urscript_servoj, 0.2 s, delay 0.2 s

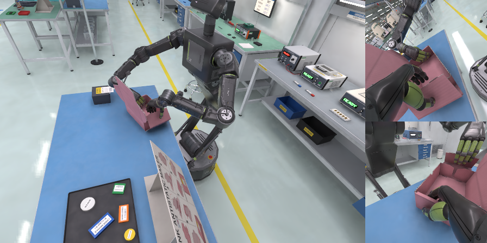R joints 61 28 -78 58 113 -95 -70, 408 -153 34, -51 -14 -85, -29 96 2, 6, tips 14 47 123, 20 69 125, 4 67 124, -12 64 121, -29 66 109. L joints 47 45 -54 109 85 -67 -35, 414 103 113, 1 -5 -100, -11 99 -5, 49, tips 15 -14 124, 21 -79 125, 4 -79 125, -12 -79 121, -28 -81 109. Torso joints 450. Base. Camera 810 883 855, -44 -59 -67, -84 54 8
servoj([1.0670, 0.4808, -1.3566, 1.0120, 1.9795, -1.6598, -1.2220]) # right
rq_move(238) # right
set_thumb([0.014, 0.047, 0.123]) # right
set_index([0.020, 0.069, 0.125]) # right
set_middle([0.004, 0.067, 0.124]) # right
set_ring([-0.012, 0.064, 0.121]) # right
set_little([-0.029, 0.066, 0.109]) # right
servoj([0.8243, 0.7907, -0.9482, 1.8994, 1.4806, -1.1650, -0.6077]) # left
rq_move(124) # left
set_thumb([0.015, -0.014, 0.124]) # left
set_index([0.021, -0.079, 0.125]) # left
set_middle([0.004, -0.079, 0.125]) # left
set_ring([-0.012, -0.079, 0.121]) # left
set_little([-0.028, -0.081, 0.109]) # left
set_torso([0.450])
set_base([0.000, 0.000, 0.0000])

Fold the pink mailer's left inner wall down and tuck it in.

servoj([1.0540, 0.4598, -1.3682, 0.9563, 1.9885, -1.6889, -1.2223]) # right
rq_move(255) # right
set_thumb([0.017, 0.055, 0.120]) # right
set_index([0.021, 0.065, 0.124]) # right
set_little([-0.028, 0.066, 0.109]) # right
servoj([0.7536, 0.9584, -0.7768, 1.9495, 1.7496, -1.1272, -0.7658]) # left
rq_move(135) # left
set_thumb([0.015, -0.017, 0.124]) # left
set_base([0.000, 0.000, 0.0001])
